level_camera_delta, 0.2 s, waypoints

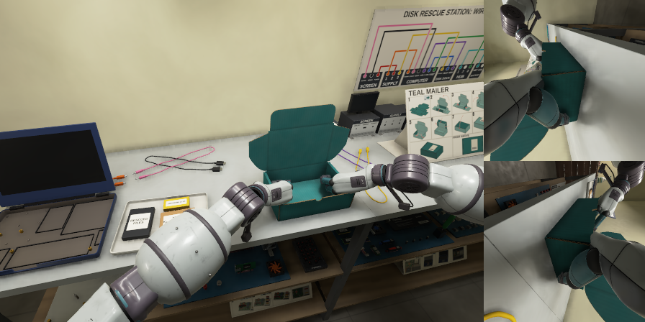R 312 560 642, -10 57 82, -98 9 -18, 3, tips 21 42 154, 30 66 154, 5 65 155. L 86 546 595, -11 52 84, -99 5 -16, 16, tips 16 -40 154, 30 -80 156, 7 -74 151. Base. Camera 586, -1 58 81, 100 2 0

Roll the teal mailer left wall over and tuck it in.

R500518505506500501497t504537485i499482492m501489494 L493523503498490507485t508480495i500508498m500515492 B500500500
